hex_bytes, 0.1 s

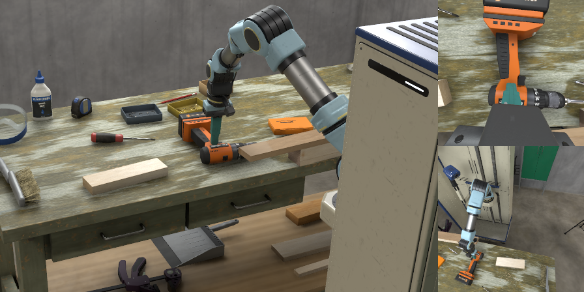R 21 984 2008, -4 99 13, 94 0 33, 0. Camera 1841, 2 45 89, 100 -4 0

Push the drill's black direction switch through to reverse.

7FF8077FE800800800FF7
